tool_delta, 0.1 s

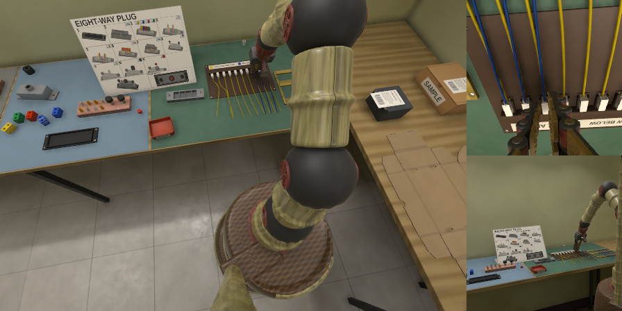R 101 691 760, -7 88 46, -99 0 -15, 10. Base. Camera 736, 0 91 42, 100 0 0

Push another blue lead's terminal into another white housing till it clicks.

R498466483500499499500 B500500500
